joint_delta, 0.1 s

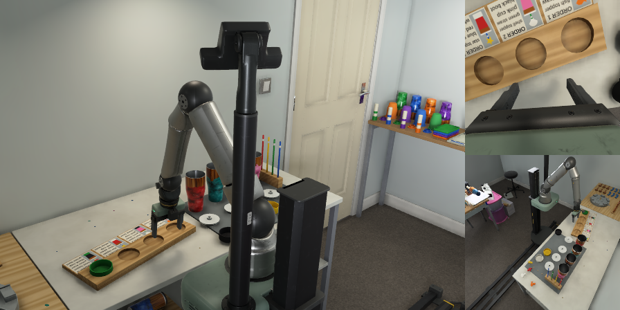R joints -10 32 -7 128 10 10 -1, 473 19 97, 18 -2 -98, -8 -100 1, 92. Torso joints 587. Base. Camera -763 798 986, 70 -61 -38, -65 -76 2

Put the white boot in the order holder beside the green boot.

R583496513508492490465500
